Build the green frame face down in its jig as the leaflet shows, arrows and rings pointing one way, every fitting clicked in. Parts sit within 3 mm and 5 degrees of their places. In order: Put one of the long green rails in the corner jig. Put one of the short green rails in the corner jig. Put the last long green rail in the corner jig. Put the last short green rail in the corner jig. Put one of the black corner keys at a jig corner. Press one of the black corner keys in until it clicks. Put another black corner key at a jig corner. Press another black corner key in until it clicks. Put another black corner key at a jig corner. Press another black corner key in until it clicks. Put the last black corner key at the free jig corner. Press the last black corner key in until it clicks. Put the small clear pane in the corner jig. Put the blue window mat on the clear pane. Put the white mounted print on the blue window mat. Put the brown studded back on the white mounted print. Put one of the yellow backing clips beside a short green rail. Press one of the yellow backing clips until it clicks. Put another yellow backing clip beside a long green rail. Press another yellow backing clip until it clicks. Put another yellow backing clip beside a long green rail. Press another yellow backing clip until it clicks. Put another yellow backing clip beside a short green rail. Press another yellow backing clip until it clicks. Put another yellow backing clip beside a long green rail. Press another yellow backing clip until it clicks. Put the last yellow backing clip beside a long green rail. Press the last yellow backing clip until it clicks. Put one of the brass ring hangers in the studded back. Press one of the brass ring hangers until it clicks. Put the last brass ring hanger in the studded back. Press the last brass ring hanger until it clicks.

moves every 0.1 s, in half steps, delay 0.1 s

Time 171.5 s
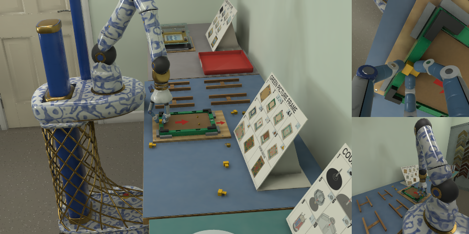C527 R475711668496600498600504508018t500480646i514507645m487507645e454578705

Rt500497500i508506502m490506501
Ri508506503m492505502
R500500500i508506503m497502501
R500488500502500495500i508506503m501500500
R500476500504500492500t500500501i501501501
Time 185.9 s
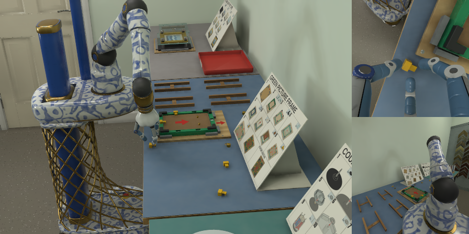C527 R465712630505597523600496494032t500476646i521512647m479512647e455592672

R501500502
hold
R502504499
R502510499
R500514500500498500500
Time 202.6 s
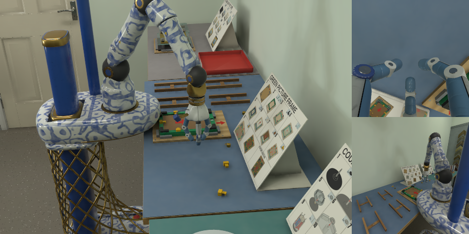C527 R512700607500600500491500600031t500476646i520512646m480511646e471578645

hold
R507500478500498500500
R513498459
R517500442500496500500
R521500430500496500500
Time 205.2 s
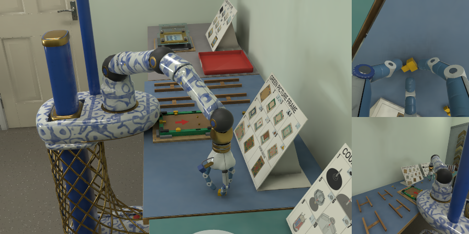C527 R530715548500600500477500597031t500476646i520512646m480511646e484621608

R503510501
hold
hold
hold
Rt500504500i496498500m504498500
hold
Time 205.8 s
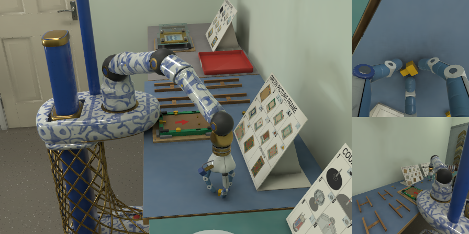C527 R531718548500600500477500597031t500476646i520512646m480511646e485623608

Rt500504500i496497500m504498500
Rt500504500i496497500m504498500
Rt500504500m504498500
Rt500504499i495497498m505497498
Rt500513494i483491490m517490490
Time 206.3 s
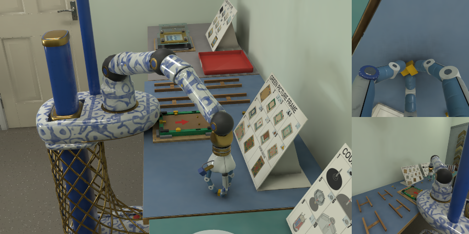C527 R531718548500600500477500597018t500483647i515508647m485509647e485623608

Rt500520489i475486482m525485482
R498488501t500518490i477487484m523487485e503492507
R499466503i477487484m521489486
R500448517500512500500m521490486
R498440541500534500500i476486484m522490486
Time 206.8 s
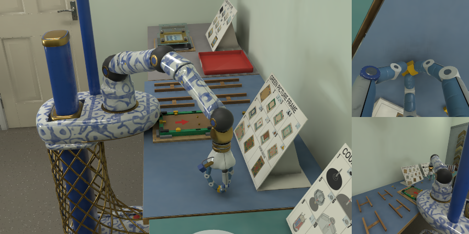C527 R530713549500600500478500598013t500486645i513508646m488505645e485620609

R498446569499552498500t500517490i475485483m523490485
R497466591500562500500t500518490i474485482m524490484
R498482605502568499500
R498494610502568499500
R498498610502568499500e512452579
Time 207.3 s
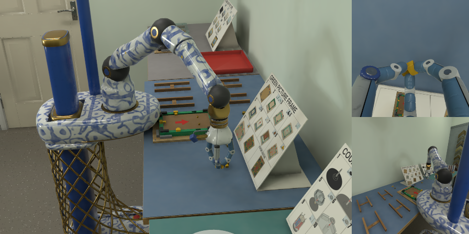C527 R530703571501600499531501595013t500486645i513508646m488506645e485601624

R498500610503568501500
R498502610503568501500
R497502612503568501500
R499500611503566501500i475484481m524491484
R499500611503566501500
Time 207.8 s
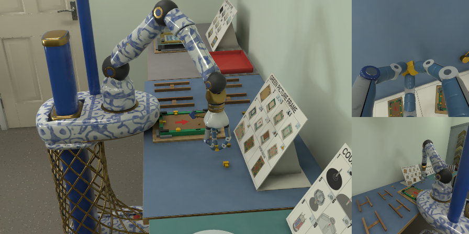C527 R529704601500600499581500558013t500486645i513508646m488506645e486589646

R498500610502566499500
R497500608502568499500e493486579
R498500610503568501500t500518489i474484480m525491484
R500502609503566501500
R499500607503566501500i473484480
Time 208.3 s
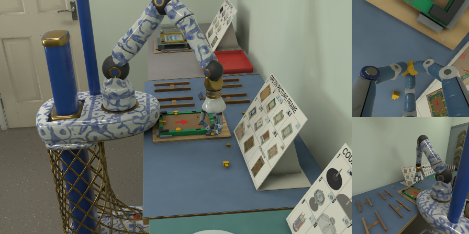C527 R529704631500600500600500498013t500486645i514507646m488506645e484584667

R497500608503568501500t500518489m525490483
R496500610501568502500t500519489i472483478m526490482
R497500608500566500500
R499502601502562499500e479504570
R499504588503554501500
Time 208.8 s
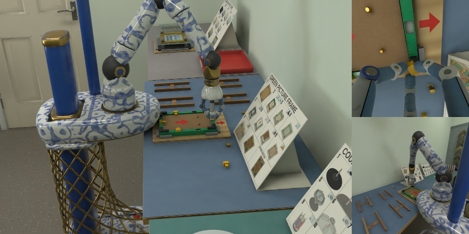C527 R529704660500600499580500440012t500486645i514507646m488506645e479582686

R499510566503544501500
R499520543502534499500
R499520522502520499500
R499510509500508500500i472483479m527491482
hold
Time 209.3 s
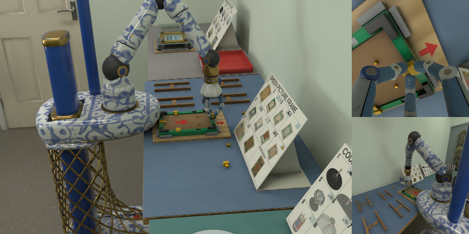C527 R528707673499600500557500418012t500486645i514507646m489506645e477585698

hold
hold
hold
R499506496499502498500t501518489m526491483
R500512494499502496500
R500514496
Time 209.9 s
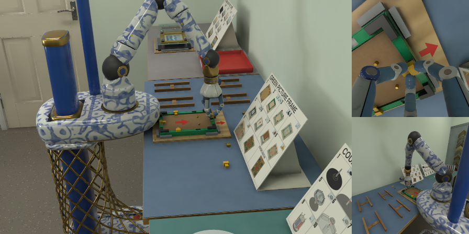C527 R528708673500600500556500417013t500486645i514507646m489507645e477585698

R499510498
R500506500
R500506500t501518489i471483477
R500506500
R500504500
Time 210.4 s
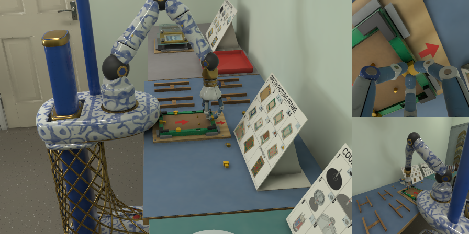C527 R528711672501600499556499417013t500486644i514507646m489507645e479586698

Rt501519489m527491482
Rt501519489
Rt501519489i470482476
Rt501518489
Rt501514493i477486484m520492488
Rt500505498i491495496m508498497
Rt500499500i500501500m500501500
Rt500499500i501500500m499501500
Rt500499499i501501499m499501499
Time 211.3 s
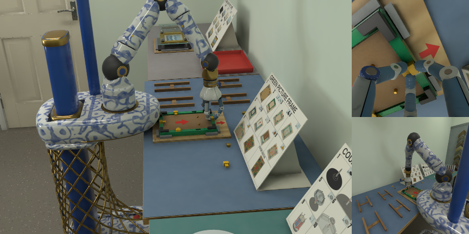C527 R528711672501600499556499417015t500485645i515508646m488507645e479587698

Rt500498499i501501499m498501499
Rt500494500i504502499m495503500
Rt500492501i504503500m493504501
Rt500491503m494503502
Rt500496502m495503502
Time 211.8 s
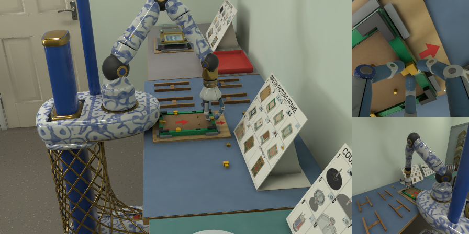C527 R528711672501600499556499417027t500478645i520511646m483510645e479587698

Rt500500501m495502502
R500488500501502502500m498501501
R499478498t500501500i500500501
R496478500501500502500m501500500
R489486500
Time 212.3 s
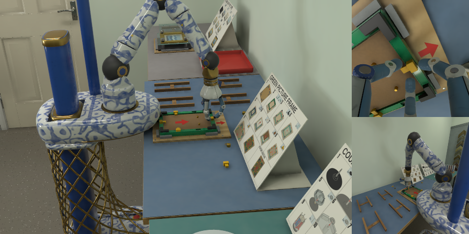C527 R528709672501600500555499417033t500476647i521512646m478512647e478586698

R481494501
R477500500
R483506500
R494512500
R499514498
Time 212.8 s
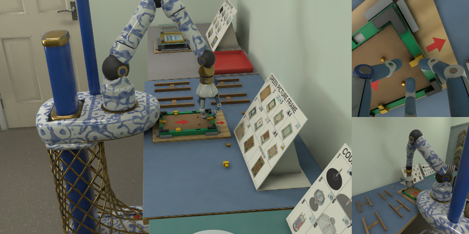C527 R524707672500600500556500417032t500476647i521512647m479512647e475583697

R499512498
R498516501i501501501
R498518501i502502501
R498522501i503503502
R496524500i504503504
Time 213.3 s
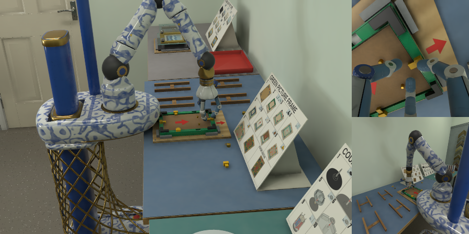C527 R524709672501600500555499417030t500476647i518510644m479512647e477584697

Ri505504506
hold
Ri506505508
Ri507506508
R494518500i508506508
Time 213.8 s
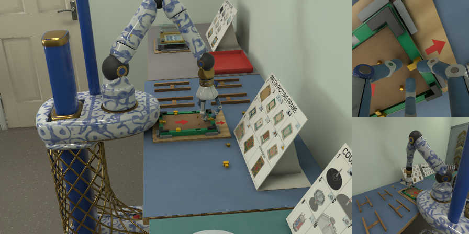C527 R525710672502600500556499417030t500476647i518510642m479512647e477584696

R494500500i509507508
R499480503i509507508
R531476514500498504500i509507506
R564480528501496502500i501501500e518524525
R586488536501494502500i496497496
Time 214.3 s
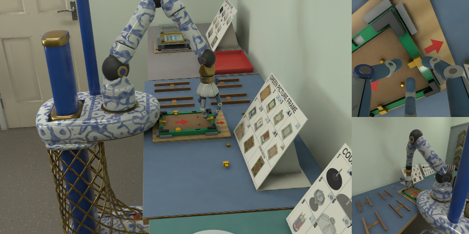C527 R527706674501600500556500417037t500476647i526516651m479512647e475584697

R597494543500494500500i494496496
R601498543500494500500
R601500543500494500500i499498499
R601500543501494497500
R602500545501494497500
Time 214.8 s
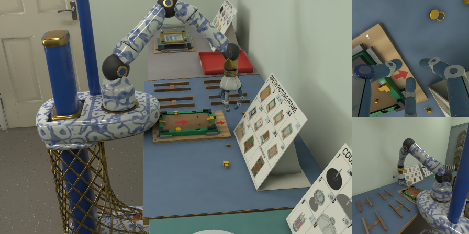C527 R552705685499600500561501420033t500476647i521513647m479512647e487597704

R600500544501492497500
R597504543
R586516536501494497500
R571528529
R543534518503496497500
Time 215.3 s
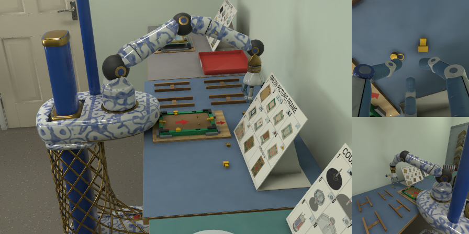C527 R578707696498600500565501424033t500476647i521512647m479512647e501617702

R521534509
R510520503
hold
hold
R500500500
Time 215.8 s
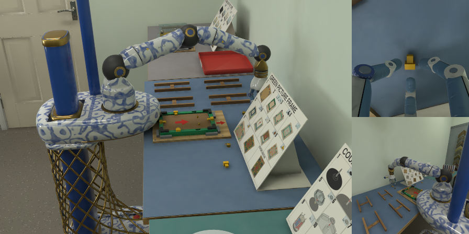C527 R584713699499600501566501425033t500476647i521512647m479512647e506626699

R500502500
R500512500499500498500
R497520499497502499500
R497522499
R500518500
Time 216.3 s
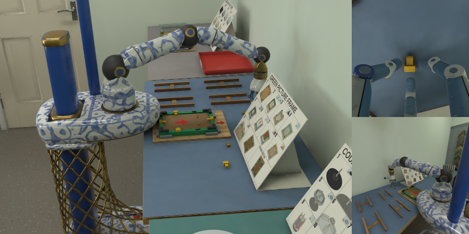C527 R584716699500600500566500425033t500476647i521512647m479512647e506627700

R500510500e500510506
hold
hold
hold
hold
hold
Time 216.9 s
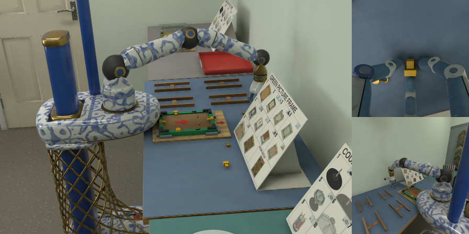C527 R584718699500600500566500425033t500476647i521512647m479512647e506629701

Rt500505500i495497500m505497500
hold
Rt500505500i494497500m505497500
Rt500505500i495497500m505497500
Rt500509496i488494494m511493494
Rt500502500i498499500m502498500
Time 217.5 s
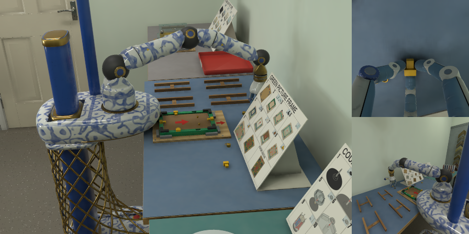C527 R584718699500600500566500425018t500483647i515508647m485509647e506629701

R500488500t500506498i491495496m508495496
R497468499t500512495i485492492m516491492
R488450490500498500500t500515492i481489488m520489487
R471440479500494500500t500511494i485492491m516491490
R449446466500490500500t500508496i488495494m513492493
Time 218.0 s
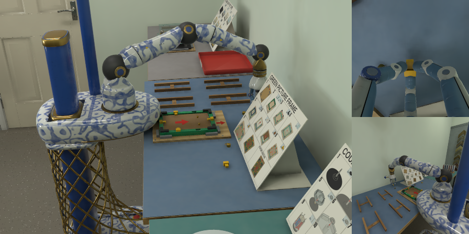C527 R582711697500600500567500425013t500486646i513506646m487508646e505624701

R429462452501488502500t500507497i489496495m511493494
R415480444501486502500
R412494441499486503500i490497495e456430497
R412500441499486503500m510494494e459440492
R412500441499486503500t500506497m510494495e461444482
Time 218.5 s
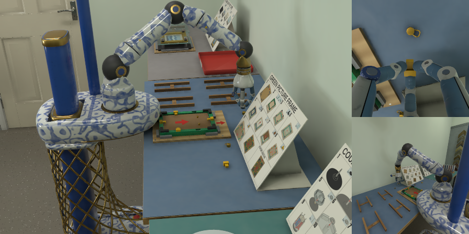C527 R562704684501600500575500434014t500485646i513506646m486508647e493602701

R411500439499486503500i491497496e463448475
R411500439499486503500e466452472
R413502438499486503500t500507497m512493494
R411502439499486503500i490496495
R412502441499486503500t500508496m512493493
